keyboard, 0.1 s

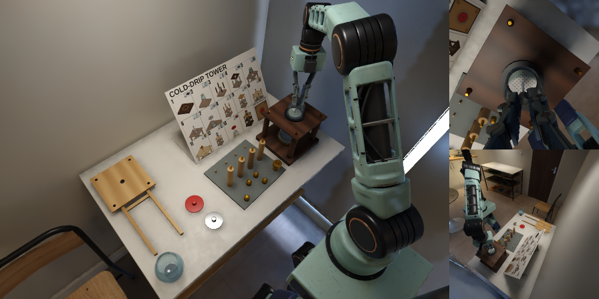R 265 686 742, 0 98 -17, 100 0 1, 13. Base. Camera 914, 1 80 60, 100 -1 0

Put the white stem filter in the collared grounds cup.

> f5 x5
